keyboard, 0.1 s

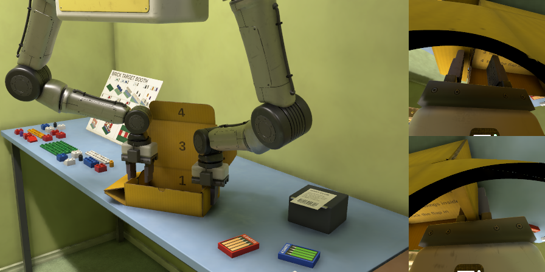R 21 531 1227, 1 100 -1, 95 -2 -32, 9. L -188 490 1298, -1 100 0, 95 0 -32, 44. Base. Camera 556, 0 27 96, 100 -1 0

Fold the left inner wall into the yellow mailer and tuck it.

R> x3 L> f7 x3
